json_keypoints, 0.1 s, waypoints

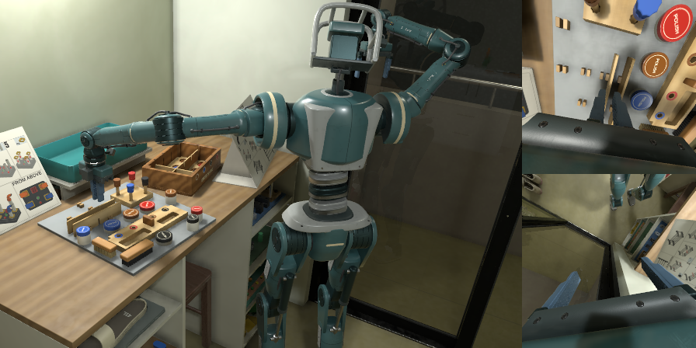R 319 -267 472, 0 0 -100, 0 100 0, 110. L 149 752 94, -1 0 -100, -73 -68 0, 14. Base. Camera -1299 623 869, 87 -26 -43, -25 -97 7
{"right": {"points": [318.5, -267.3, 591.7, 318.6, -332.2, 471.6, 318.6, -202.2, 471.8]}, "left": {"points": [150.1, 751.5, 214.2, 136.9, 740.3, 94.2, 161.6, 763.4, 94.1]}, "base": [0.0, 0.0, 0.000]}

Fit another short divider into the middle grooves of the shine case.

{"right": {"points": [318.5, -267.6, 591.6, 318.6, -332.5, 471.5, 318.6, -202.5, 471.7]}, "left": {"points": [149.3, 753.1, 210.8, 135.8, 741.8, 90.9, 160.7, 764.7, 90.7]}, "base": [0.1, 0.0, 0.000]}
